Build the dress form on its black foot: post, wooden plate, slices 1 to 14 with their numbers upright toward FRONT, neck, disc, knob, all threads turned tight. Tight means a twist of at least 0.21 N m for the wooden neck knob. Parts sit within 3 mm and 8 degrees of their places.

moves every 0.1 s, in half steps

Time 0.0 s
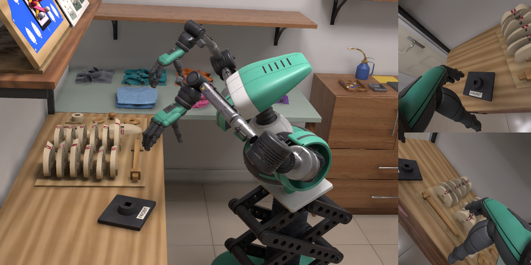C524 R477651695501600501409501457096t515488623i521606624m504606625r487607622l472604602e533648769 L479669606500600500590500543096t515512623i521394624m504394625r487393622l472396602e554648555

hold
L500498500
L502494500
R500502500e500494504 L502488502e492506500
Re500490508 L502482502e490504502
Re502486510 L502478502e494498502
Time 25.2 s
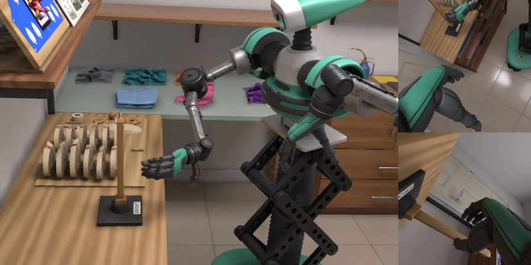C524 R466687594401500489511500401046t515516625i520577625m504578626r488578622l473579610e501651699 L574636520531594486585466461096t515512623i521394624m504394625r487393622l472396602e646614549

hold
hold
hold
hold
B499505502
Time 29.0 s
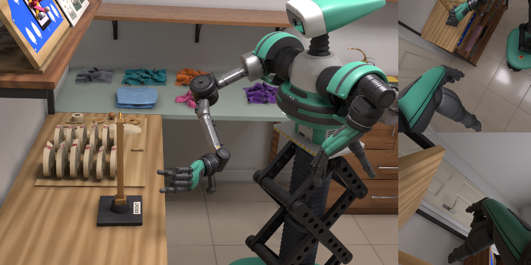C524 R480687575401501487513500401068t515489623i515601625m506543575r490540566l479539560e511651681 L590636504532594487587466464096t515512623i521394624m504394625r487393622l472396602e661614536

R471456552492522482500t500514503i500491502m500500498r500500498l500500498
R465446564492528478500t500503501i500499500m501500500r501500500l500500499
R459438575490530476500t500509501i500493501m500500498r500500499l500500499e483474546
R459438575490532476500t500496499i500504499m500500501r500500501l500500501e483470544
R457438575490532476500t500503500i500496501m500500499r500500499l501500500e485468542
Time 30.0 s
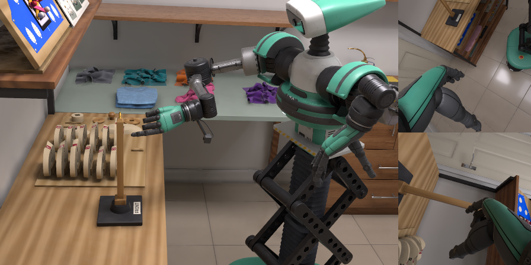C524 R461661611414541531462489408061t515495625i515599625m506543574r490540566l478539560e505640703 L591636504532594487587466464096t515512623i521394624m504394625r487393622l472396602e661614536

R455438577490534474500e494466528
R455440577490532474500
R455444579490532476500
R457452581488532476500
R461460581486532478500
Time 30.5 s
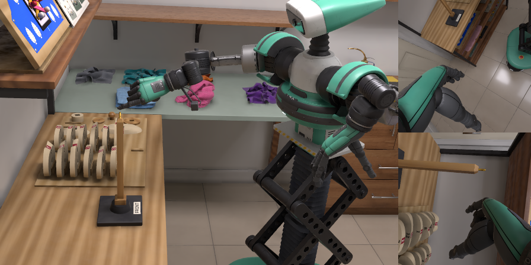C524 R451648631437561547436492424061t515495625i515599625m506543574r490540566l479539560e504633710 L590636504532594487587466464096t515512623i521394624m504394625r487393622l472396602e661614536

R463468582484532478500
R467482586484532480500e507486538
R469492588482534482500e509488540
R473502588480534484500
R477512590478534484500
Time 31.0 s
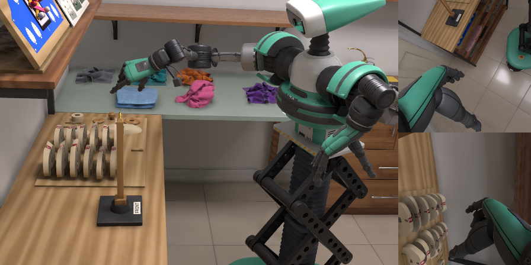C524 R444644653462578551416494446061t515495625i515599625m506543574r490540566l479539560e506630719 L591636504532594487587466464096t515512623i521394624m504394625r487393622l472396602e661614536

R481522590478532486500
R483530590476532488500
R487540590476532490500
R489546592476532492500
R493550592476532494500
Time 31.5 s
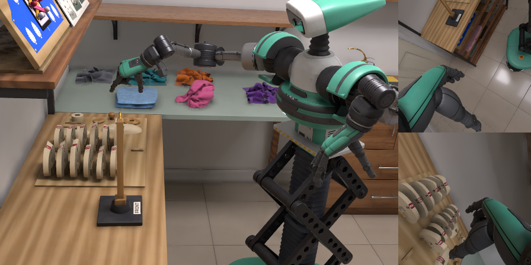C524 R441653675484590541404495473061t515495625i515599625m506543574r490540566l479539560e513632734 L590636504532594487587466464096t515512623i521394624m504394625r487393622l472396602e661614536

R493550592474532494500e541492565
R493552592474532492500e543486563
R491552592474532492500
R491552594474532496500
R493554594474532498500
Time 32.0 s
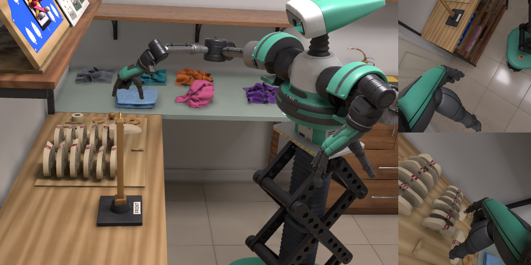C524 R440666697497597522400497501061t515495625i515599625m506543574r490540566l479539560e523629749 L590636504532594487587466464096t515512623i521394624m504394625r487393622l472396602e661614536

R495554596474532500500
R495554596474532502500
R495554596474532506500
R495556594474532508500
R497556594476532510500
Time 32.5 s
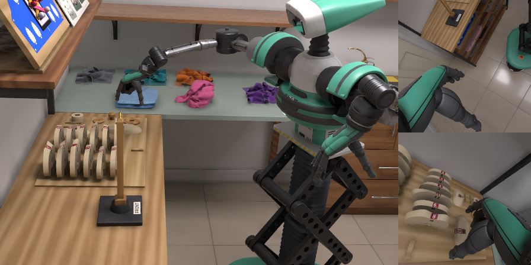C524 R439680720497600500405497530061t515495625i515599625m506543574r490540566l479539560e535622759 L590636504532594487587466464096t515512623i521394624m504394625r487393622l472396602e661614536

R497554594476534512500
R497554592476532514500
R497554592478532514500
R497556592478532514500
R497556592478532514500
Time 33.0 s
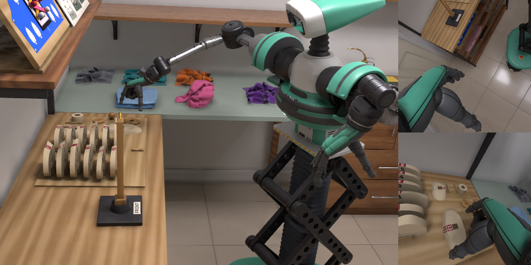C524 R437694743483597483417495556061t515495625i515599625m506543574r490540566l479539560e541616763 L591636504532594487587466464096t515512623i521394624m504394625r487393622l472396602e661614536

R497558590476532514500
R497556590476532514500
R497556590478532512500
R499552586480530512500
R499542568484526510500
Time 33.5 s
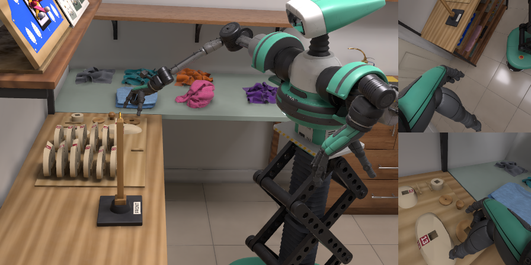C524 R436707765466590472436499577061t515495625i515599625m506543574r490540566l479539560e540619762 L590636504532594487587466464096t515512623i521394624m504394625r487393622l472396602e661614536

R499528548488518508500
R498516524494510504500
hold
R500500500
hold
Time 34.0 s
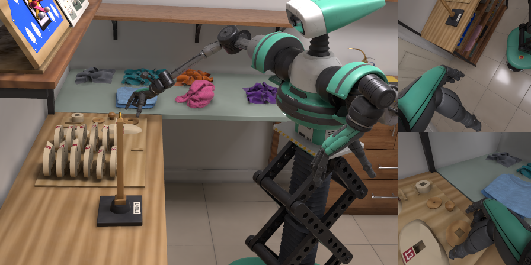C524 R436711771460587470442501582061t515495625i515599625m506543574r490540566l479539560e539622762 L590636504532594487587466464096t515512623i521394624m504394625r487393622l472396602e661614536

hold
hold
R484494498i500498500
R470488496t500507501i500492501m500500499r500500498l500500499
R462492497t500501500i500498500m500501500r500500499l500500499
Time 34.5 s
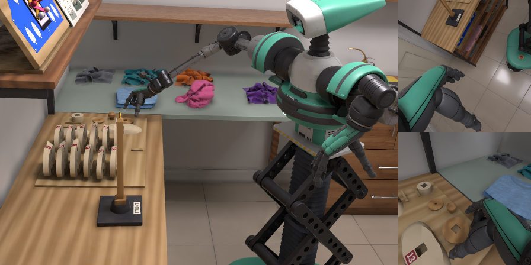C524 R433710771460587470442501582059t515496625i515596626m506543574r490540566l479539559e538623761 L591636504532594487587466464096t515512623i521394624m504394625r487393622l472396602e661614536

R468500498t500507501i500493501m500500499r500500499
R480504498t500497499i500504499m500500501r500500501l500500501
hold
hold
Ri500502500
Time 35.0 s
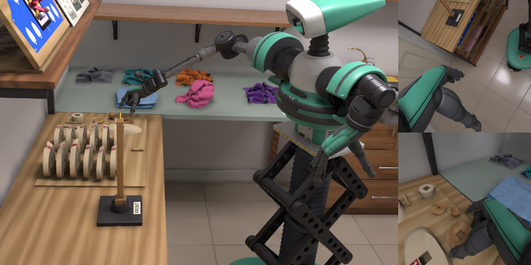C524 R429710771460587470442501582059t515496625i515597625m506543574r490540566l479539560e536627759 L590636504532594487587466464096t515512623i521394624m504394625r487393622l472396602e661614536

R500500500
R498514500
R498536502
R500554502
R500556502
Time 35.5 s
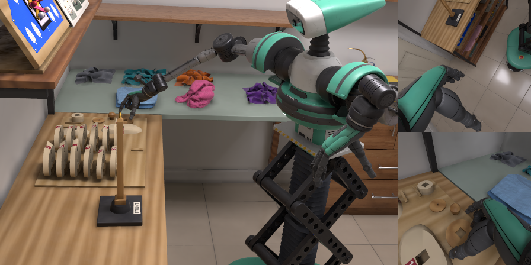C524 R429716771460587470442501582060t515495624i515598625m506543575r490540566l479539560e534630758 L591636504532594487587466464096t515512623i521394624m504394625r487393622l472396602e661614536

R500542500
R500520500
Rt500505500i500495500
R502500498
Rt500505500i500495500
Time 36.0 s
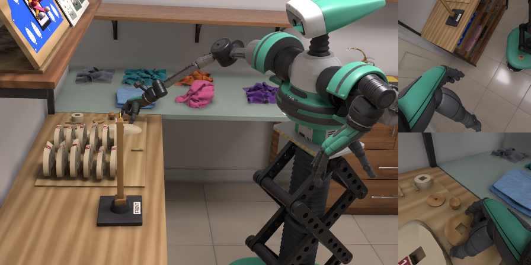C524 R429722771460587470442501582055t516499625i515594625m506543575r490540566l479539560e532634756 L591636504532594487587466464096t515512623i521394624m504394625r487393622l472396602e661614536

Rt500504500i500495500
Rt500505500i500494500
hold
Rt499500500i500499500
Rt500508501i500490501m500500499r500500499l500500499
Rt500518500i500481500m500500497r500500497l501500497
Rt501525499i501474499
R500502498m500500497r500500497l501501497
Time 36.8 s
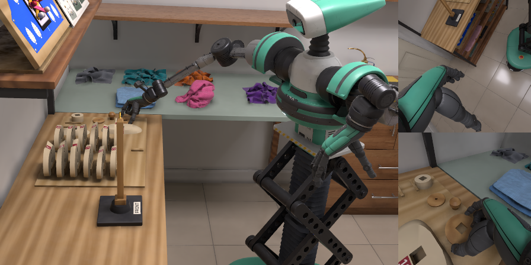C524 R429721771460587471442501582047t515505625i515590625m506543572r490540564l479539557e533634756 L591636504532594487587466464096t515512623i521394624m504394625r487393622l472396602e661614536

Rm500500497r500500497l501500497
Rm500500497r500500497l500500498
Rt500523498m500500497r500500497l500500498
Rm500500497r500500497l500500498
hold
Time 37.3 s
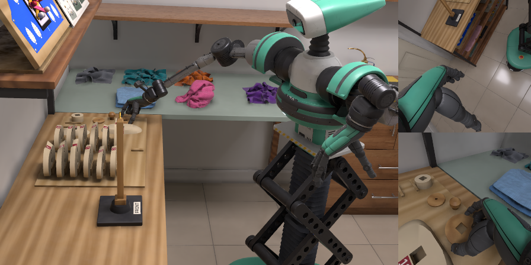C524 R429721771460587470442501582046t516506625i515590625m506544567r490540559l479540553e533634756 L591636504532594487587466464096t515512623i521394624m504394625r487393622l472396602e661614536

R500498498m500500497r500501498l500501498
R500492498
R500486498t499523497i502475497m500500497r500501498
R498476498t500523497i502476497m500501498r500501499l500501499
R500450492
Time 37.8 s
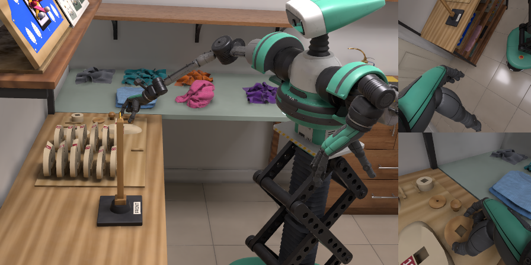C524 R429718770460587470442501582041t515508625i516584626m506544563r490541557l478541551e533632757 L590636504532594487587466464096t515512623i521394624m504394625r487393622l472396602e661614536

R502428482500496500500
R504416464500492500500t503524497i501479497r499501499
R507418446500488500500
R509422428500486500500
R509422414500482500500
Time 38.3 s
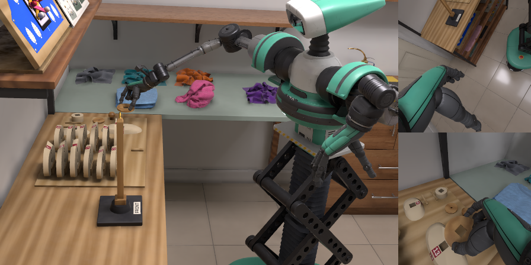C524 R430699758462587468436501577041t516508625i515584625m506545563r490542556l478541551e539620762 L591636504532594487587466464096t515512623i521394624m504394625r487393622l472396602e661614536

R511428402498480500500
R511434398498478500500
R511440394498478500500t503524497r500501499e512490506
R511444392500478500500e508498504
R511446390500478500500
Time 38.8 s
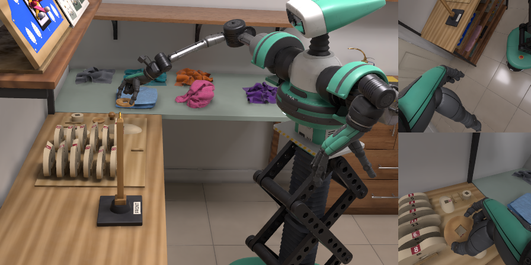C524 R433683732469587461423501564041t517508625i515584625m506545563r490543556l478541551e543615764 L591636504532594487587466464096t515512623i521394624m504394625r487393622l472396602e661614536

R511448390500478500500
R511448390500478500500
R513446390500478500500
R513446392500478500500
R511446392498478500500
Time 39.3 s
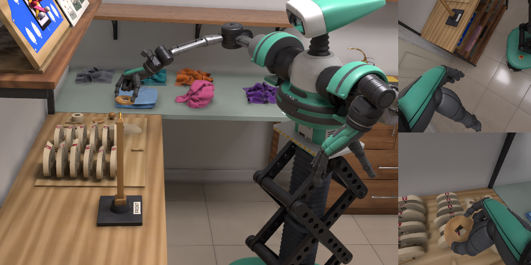C524 R436670704476587456413501549041t517508625i515584625m506545563r490543556l478541551e539618762 L590636504532594487587466464096t515512623i521394624m504394625r487393622l472396602e661614536

R511446390498478500500
R511446390500478500500
R511446390500478500500
R511446392500478500500
R511446392498478500500
